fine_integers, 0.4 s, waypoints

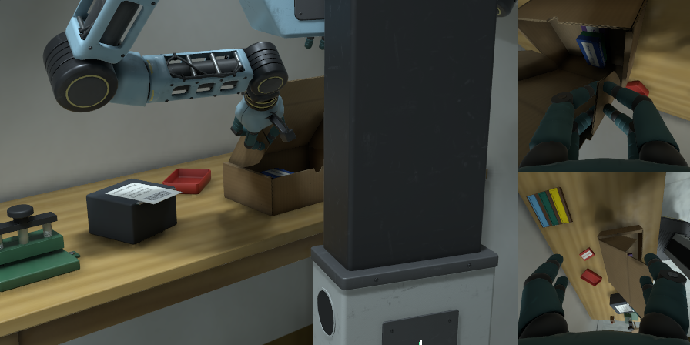R 540 -167 1084, 11 15 -98, -98 -17 -14, 110, tips 19 -63 131, 19 63 131, -19 63 131, -19 -63 131. L 415 36 944, 71 -15 -69, -19 90 -39, 0, tips 19 5 130, 19 -8 131, -19 -8 131, -19 6 130. Base. Camera -896 424 1274, 92 -27 -28, -29 -96 -2
53976,-16703,108393,-22723,18876,173,10991,1857,-6312,13127,1857,6299,13113,-1857,6301,13107,-1857,-6313,13095,41463,3552,94437,-4190,23289,-3829,0,1867,520,13038,1857,-842,13133,-1857,-793,13110,-1857,591,12995,0,0,0

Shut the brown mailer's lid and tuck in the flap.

51527,-7661,108125,-24856,17063,-1131,10985,1857,-6321,13144,1857,6336,13061,-1857,6334,13096,-1857,-6306,13102,41507,3592,94389,-4180,23261,-3885,0,1867,-683,12527,1857,1956,11334,-1857,1700,11513,-1857,-1128,12167,-2,1,0
